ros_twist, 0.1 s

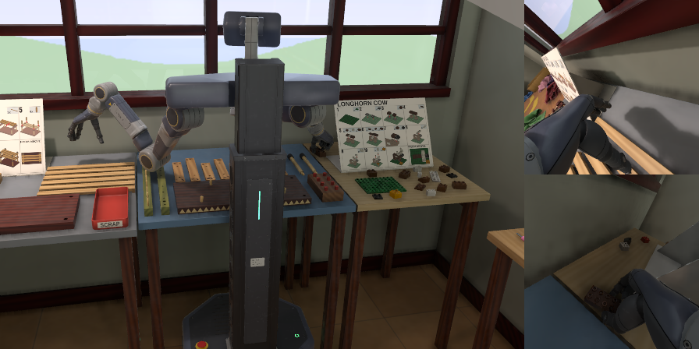R 478 -386 20, 32 11 -94, 32 -95 0, 15, tips 15 26 124, 15 67 125, 7 45 63, -10 42 56, -22 42 51. L 434 580 121, 0 0 -100, -50 -87 0, 96, tips 15 12 123, 21 -106 124, 4 -106 125, -13 -107 122, -28 -104 102. Base. Camera -1566 270 804, 90 -18 -39, -18 -98 3

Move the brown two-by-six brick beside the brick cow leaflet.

right_twist: {linear: {x: 0.009, y: -0.005, z: -0.006}, angular: {x: 0.00, y: 0.00, z: 0.00}}
right_gripper: {position: 0.000}
right_thumb: {thumb_x: 0.000, thumb_y: 0.000, thumb_z: 0.000}
right_index: {index_x: 0.000, index_y: 0.000, index_z: 0.000}
right_middle: {middle_x: 0.000, middle_y: 0.000, middle_z: 0.000}
right_ring: {ring_x: 0.000, ring_y: 0.000, ring_z: 0.000}
right_little: {little_x: 0.000, little_y: 0.000, little_z: 0.000}
left_twist: {linear: {x: 0.000, y: 0.000, z: 0.000}, angular: {x: 0.00, y: 0.00, z: 0.00}}
left_gripper: {position: 0.096}
left_thumb: {thumb_x: 0.000, thumb_y: 0.000, thumb_z: 0.000}
left_index: {index_x: 0.000, index_y: 0.000, index_z: 0.000}
left_middle: {middle_x: 0.000, middle_y: 0.000, middle_z: 0.000}
left_ring: {ring_x: 0.000, ring_y: 0.000, ring_z: 0.000}
left_little: {little_x: 0.000, little_y: 0.000, little_z: 0.000}
cmd_vel: {linear: {x: 0.000, y: 0.000}, angular: {z: 0.00}}
